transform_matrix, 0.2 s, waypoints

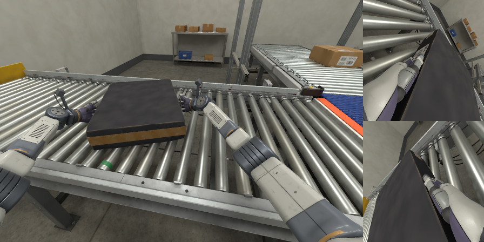R 863 -68 856, 30 94 -18, 85 -35 -40, 24, tips 56 104 74, 27 138 103, 6 148 108, -17 140 103, -40 124 84. L 854 258 852, 36 -92 -18, -82 -40 41, 23, tips 55 -104 74, 27 -137 103, 5 -147 108, -16 -138 104, -40 -123 85. Base. Head -9 35. Camera 139 -13 1243, 81 -13 -57, -16 -99 0
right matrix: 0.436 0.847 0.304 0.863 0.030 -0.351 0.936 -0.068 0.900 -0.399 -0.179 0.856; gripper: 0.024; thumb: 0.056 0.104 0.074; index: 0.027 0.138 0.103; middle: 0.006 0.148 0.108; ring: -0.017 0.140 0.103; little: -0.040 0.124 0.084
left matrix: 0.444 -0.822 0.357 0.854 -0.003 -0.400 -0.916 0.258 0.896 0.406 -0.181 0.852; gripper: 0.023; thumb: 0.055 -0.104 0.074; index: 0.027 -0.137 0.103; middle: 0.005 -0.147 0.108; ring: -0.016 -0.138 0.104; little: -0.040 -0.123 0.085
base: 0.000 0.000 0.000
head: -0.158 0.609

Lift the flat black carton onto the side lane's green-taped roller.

right matrix: 0.439 0.865 0.244 0.848 0.032 -0.287 0.958 -0.085 0.898 -0.412 -0.153 0.866; gripper: 0.010; index: 0.024 0.125 0.114; middle: 0.007 0.132 0.120; ring: -0.018 0.137 0.106; little: -0.040 0.125 0.084
left matrix: 0.443 -0.846 0.296 0.839 -0.007 -0.333 -0.943 0.271 0.897 0.416 -0.153 0.863; gripper: 0.011; thumb: 0.055 -0.104 0.075; index: 0.023 -0.132 0.107; middle: 0.007 -0.126 0.123; ring: -0.014 -0.133 0.108
